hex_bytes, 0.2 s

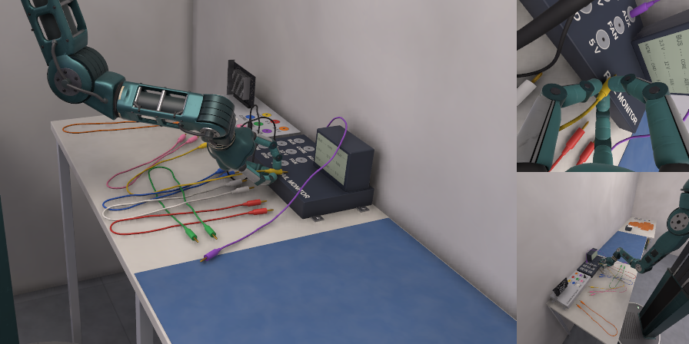R 65 629 1253, 71 61 35, 66 -40 -64, 9, tips 0 -10 151, 14 8 151, -10 6 151. Base. Camera 677, 3 45 89, 100 -6 0

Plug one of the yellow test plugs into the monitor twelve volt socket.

80E80B7FC800800800FFF8008107FE7F17FB7FC80D7F87F9800800800
